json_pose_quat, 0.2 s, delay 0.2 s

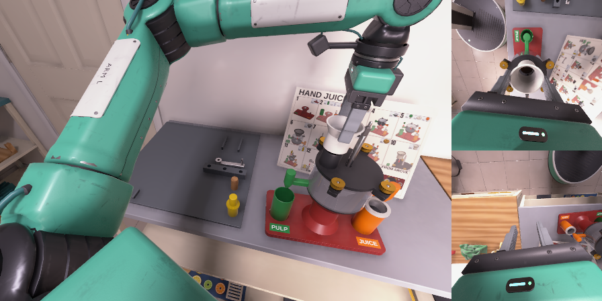R 545 -391 361, 0 0 -100, -50 87 0, 43. L 540 60 341, 0 0 -100, 97 26 0, 68. Base. Head 36 40. Camera 124 49 565, 62 45 -64, 59 -81 0
{"right": {"position": [0.545, -0.391, 0.361], "rotation": [0.001, 0.257, -0.966, -0.001], "gripper": 0.043}, "left": {"position": [0.540, 0.060, 0.341], "rotation": [0.001, -0.609, -0.793, 0.000], "gripper": 0.068}, "base": [0.000, 0.000, 0.000], "head": [0.630, 0.698]}

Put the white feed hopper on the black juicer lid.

{"right": {"rotation": [0.001, 0.257, -0.966, 0.000]}, "left": {"position": [0.540, 0.058, 0.322], "rotation": [-0.004, -0.609, -0.793, -0.003], "gripper": 0.060}, "head": [0.629, 0.698]}
